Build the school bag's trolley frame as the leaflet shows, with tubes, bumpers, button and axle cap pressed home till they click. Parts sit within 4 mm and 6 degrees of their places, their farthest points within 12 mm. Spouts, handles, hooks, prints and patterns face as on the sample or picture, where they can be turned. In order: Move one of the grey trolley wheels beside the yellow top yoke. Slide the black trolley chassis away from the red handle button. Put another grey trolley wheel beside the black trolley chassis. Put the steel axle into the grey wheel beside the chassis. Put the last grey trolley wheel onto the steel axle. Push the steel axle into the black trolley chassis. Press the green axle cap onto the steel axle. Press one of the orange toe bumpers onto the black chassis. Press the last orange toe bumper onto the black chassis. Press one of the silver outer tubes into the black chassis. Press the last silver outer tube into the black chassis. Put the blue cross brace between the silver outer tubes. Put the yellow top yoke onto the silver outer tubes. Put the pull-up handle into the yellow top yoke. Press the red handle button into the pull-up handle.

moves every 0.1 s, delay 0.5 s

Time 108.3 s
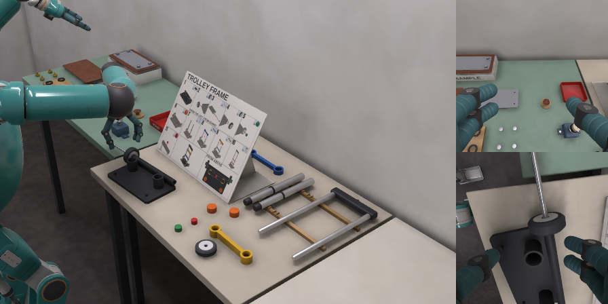C531 R415738664506599489584501555072t500455646i512544647m488544646e428668599 L370668754564564542554500416076t500547646i512454647m488454647e275677739

B518466502
B517468503
B516470503
B514473502
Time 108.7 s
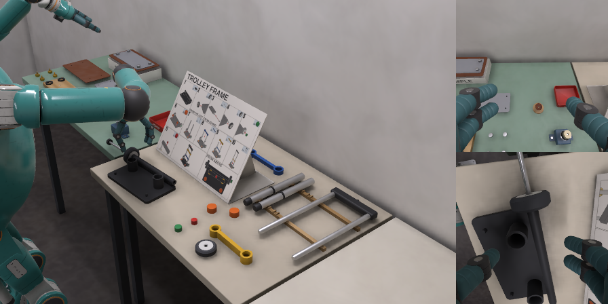C531 R427738659506599489583501555072t500455646i512544647m488544646e439668595 L381668749564564542555501416076t500547646i512454647m488454647e286677733

B511477501
B509483501
B506489501
B503495501
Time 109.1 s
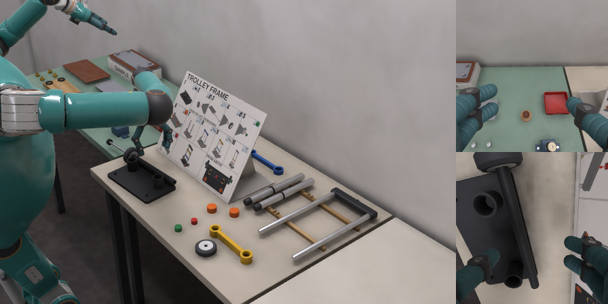C531 R442738653506599490583501556072t500455646i512544647m488544646e455668589 L396668742563564543555501417076t500547646i512454647m488454647e301677726

hold
hold
hold
hold
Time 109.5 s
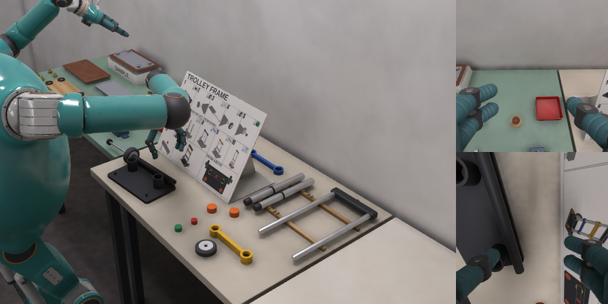C531 R453738649506599490583501556072t500455646i512544647m488544646e466668585 L406668738563564543556501417076t500547646i512454647m488454647e311677722

hold
hold
hold
R508500487499505500500
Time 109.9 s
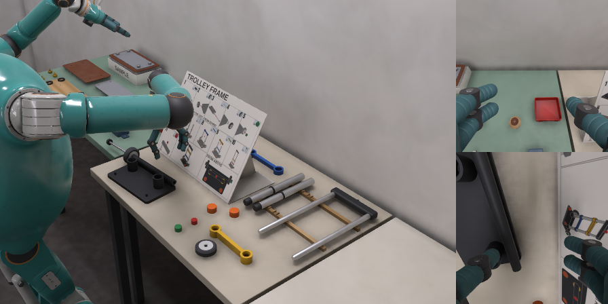C531 R453738649506599490583501556072t500455646i512544647m488544646e467668584 L406668738563564543556501417076t500547646i512454647m488454647e312677721

R516500472498511500500
R522500461498515501500
R524500455497517501500
R522500452497519500500
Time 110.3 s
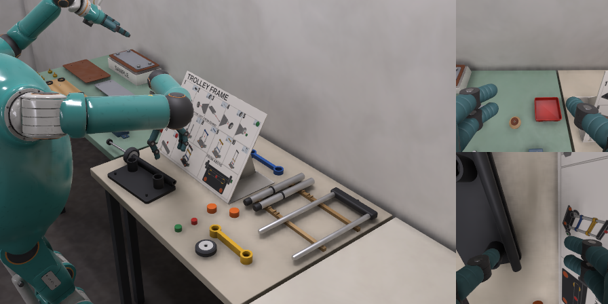C531 R454738649506599490583501556072t500455646i512544647m488544646e467668584 L406668738563564543556501417076t500547646i512454647m488454647e312677721

R519500451497519500500e508493456
R518501449497518500500e505491455
R517501448498518500500e502491454
R516500448498519500500
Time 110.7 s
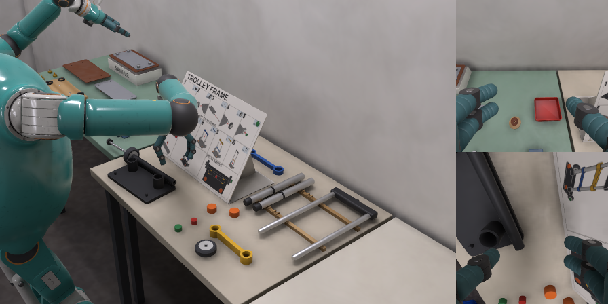C531 R461738636503599486591503541072t500455646i512544647m488544646e471668575 L406668738563564543556501417076t500547646i512454647m488454647e312677721

R514501448498519500500
R514500448498518499500
R513500448497518500500
R512500447497518500500
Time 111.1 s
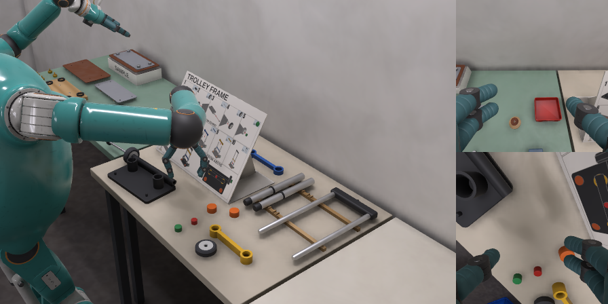C531 R469738613499598481599503514072t500455646i512544647m488544646e474665555 L406667738563564543556501417076t500547646i512454647m488454647e312677721

R511500447498518500500
R510500447498518500500
R510500449498517500500
R508500456498514500500
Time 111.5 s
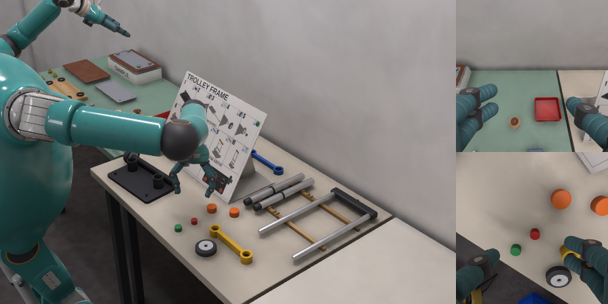C531 R476738590495598479599502485072t500455646i512544647m488544646e473661534 L406668738563564543556501417076t500547646i512454647m488454647e312677721

R506500466498511500500
R504500482499506500500
R502500495
R500500500
